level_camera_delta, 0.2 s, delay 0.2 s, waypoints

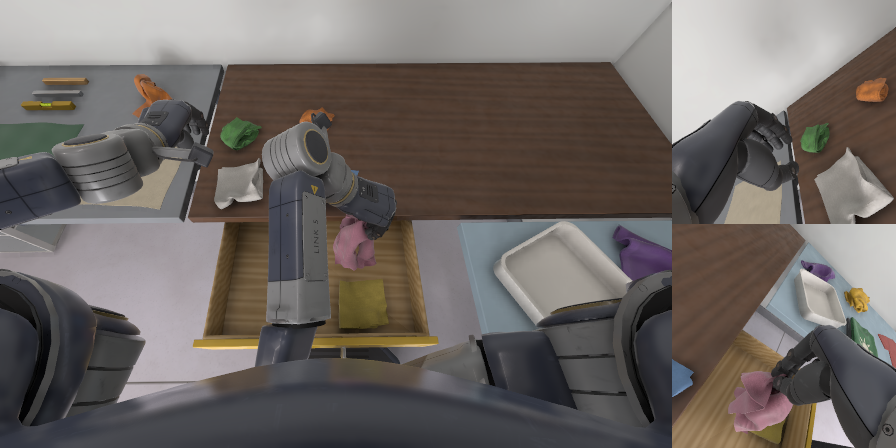R 65 482 256, 0 100 1, 100 0 1, 0, tips 14 40 124, 22 49 125, 5 50 125, -12 47 122, -28 49 110. L -268 410 394, 0 92 39, 1 39 -92, 24, tips 15 -27 124, 21 -66 125, 4 -67 125, -12 -67 121, -27 -68 109. Base. Head 0 63. Camera 1413, 0 89 45, 100 0 0

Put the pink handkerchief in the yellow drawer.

R477519498499497500500t506538478i496477488m500489494r500500500l500500500 L501500500501500500499t500501500r500500500l500500500 B499500500 E500500
